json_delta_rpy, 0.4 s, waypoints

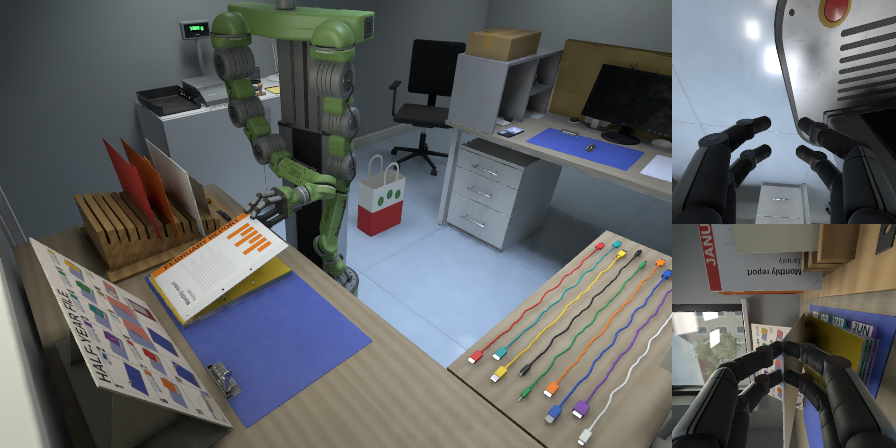R 491 180 960, 94 -35 -2, -2 -1 -100, 0, tips 18 -6 146, 18 6 145, -18 6 145, -18 -7 146. L 42 226 404, -33 11 -94, -26 -97 -2, 29, tips 18 23 146, 18 -22 147, -18 -22 147, -18 22 147. Base. Camera 1228 860 1576, -73 -41 -55, -49 87 1

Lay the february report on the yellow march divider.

{"right": {"position": {"x": -1.4, "y": 0.4, "z": -23.2}, "rotation": {"roll": -0.4, "pitch": 0.6, "yaw": 0.5}, "thumb": {"thumb_x": 0.0, "thumb_y": 27.6, "thumb_z": -18.7}, "index": {"index_x": 0.0, "index_y": -33.9, "index_z": -23.0}, "middle": {"middle_x": 0.0, "middle_y": -34.0, "middle_z": -23.0}, "ring": {"ring_x": 0.0, "ring_y": 37.0, "ring_z": -27.0}}, "left": {"position": {"x": 0.0, "y": 0.1, "z": -0.1}, "rotation": {"roll": 0.1, "pitch": 0.0, "yaw": 0.0}, "thumb": {"thumb_x": 0.0, "thumb_y": -0.3, "thumb_z": 0.5}, "index": {"index_x": 0.0, "index_y": -0.9, "index_z": 0.5}, "middle": {"middle_x": 0.0, "middle_y": -0.9, "middle_z": 0.5}, "ring": {"ring_x": 0.0, "ring_y": 0.9, "ring_z": 0.5}}}
